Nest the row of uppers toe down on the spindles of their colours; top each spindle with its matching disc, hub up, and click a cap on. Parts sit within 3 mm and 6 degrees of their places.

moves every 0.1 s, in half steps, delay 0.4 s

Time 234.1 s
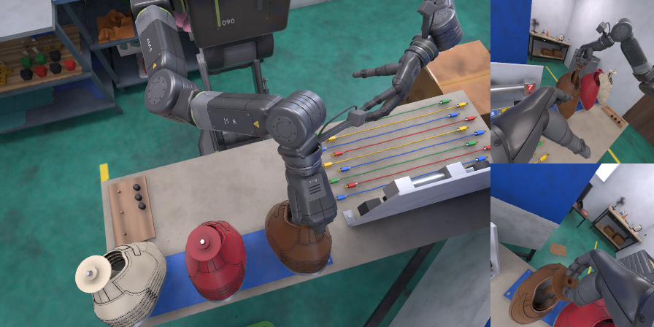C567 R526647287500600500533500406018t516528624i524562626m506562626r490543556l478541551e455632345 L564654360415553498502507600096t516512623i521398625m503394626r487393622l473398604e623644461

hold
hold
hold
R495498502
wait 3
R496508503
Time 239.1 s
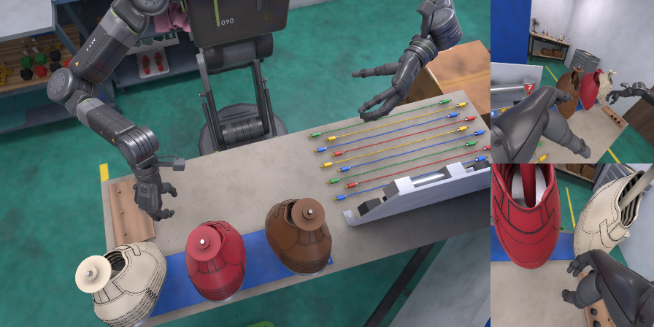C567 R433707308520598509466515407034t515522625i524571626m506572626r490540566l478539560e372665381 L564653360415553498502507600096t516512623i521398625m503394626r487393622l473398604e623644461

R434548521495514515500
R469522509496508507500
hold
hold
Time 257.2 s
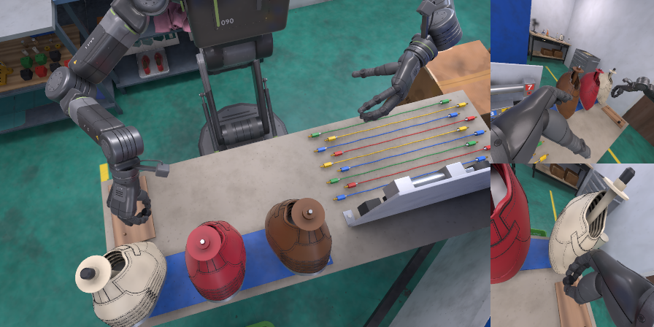C567 R429687295511599502467505406013t515533624i524562625m506560625r490542556l478541551e380664371 L564653360415553498502507600096t516512623i521398625m503394626r487393622l473398604e623644461

R594378446495476506500e596422429
R603390451495480511500
R606406457496482513500
R598438468498486513500
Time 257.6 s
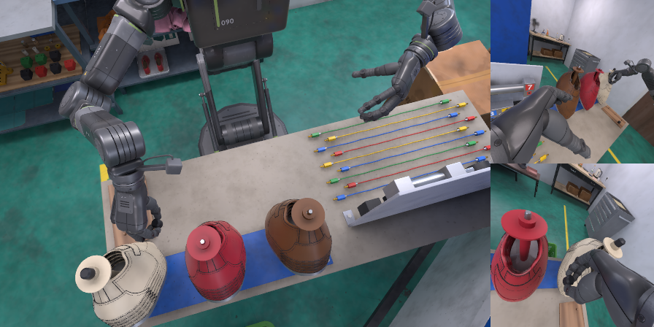C567 R446662283511599501484503401013t515533624i524562625m506560625r490542556l478541551e397655355 L564654360415553498502507600096t516512623i521398625m503394626r487393622l473398604e623644461

R578462478499490511500
R544484488
R513492496497498501500
hold
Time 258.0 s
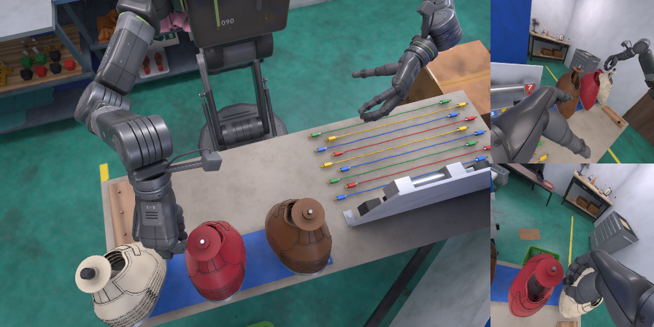C567 R466644274503600501497501400013t515533624i524562625m506560625r490542556l478541551e418639344 L564654360415553498502507600096t516512623i521398625m503394626r487393622l473398604e623644461

hold
hold
hold
hold
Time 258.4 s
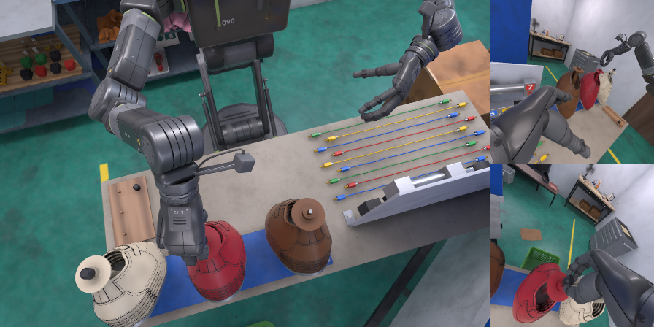C567 R472642272500600500499500400013t515533624i524562625m506560625r490542556l478541551e424636343 L564654360415553498502507600096t516512623i521398625m503394626r487393622l473398604e623643461

R497498505i498492498m500496499r500501499
R496498504
hold
hold
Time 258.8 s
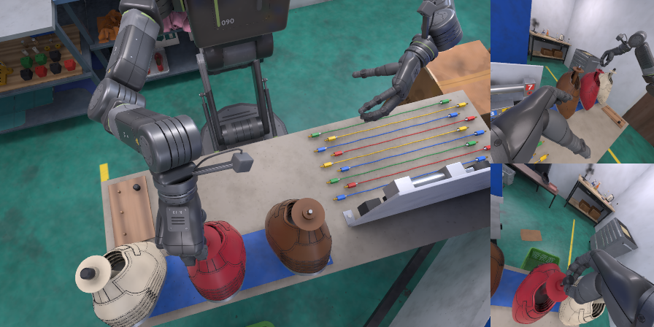C567 R472642272500600500499500400013t515533624i524562625m506560625r490542556l478541551e424636343 L564654360415553498502507600096t516512623i521398625m503394626r487393622l473398604e623644461

hold
hold
R496506503
R496512504
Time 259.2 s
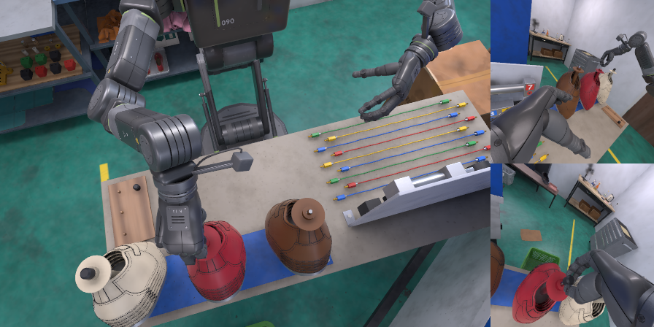C567 R471642273500600500499500400013t515533624i523562626m506560626r490543556l478541551e423637343 L564654360415553498502507600096t516512623i521398625m503394626r487393622l473398604e623643461

R495514502
R496510500
R497510501
R498510504
R498510504
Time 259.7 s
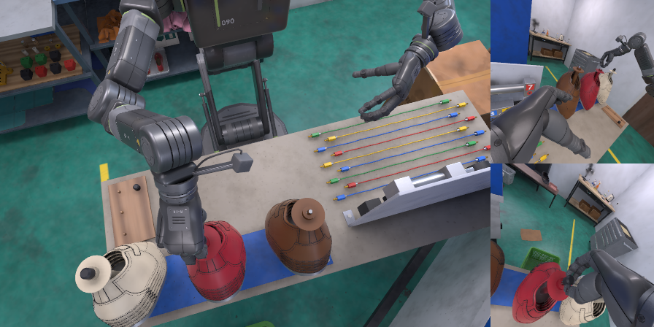C567 R471644273500600500499500400013t515533624i523562626m506560626r490543556l478541551e423638343 L564654360415553498502507600096t516512623i521398625m503394626r487393622l473398604e623643461

R496510503
R497508501
R497502501
hold
